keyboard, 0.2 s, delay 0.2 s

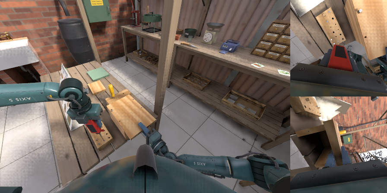R -24 504 292, -63 0 77, 0 -100 0, 18. L -233 426 254, 1 100 -1, 100 -1 0, 42. Base. Head 0 44. Camera 633, 0 70 72, 100 0 0

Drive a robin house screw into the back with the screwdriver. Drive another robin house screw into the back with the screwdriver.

R> x18 L> f4 s1 x10
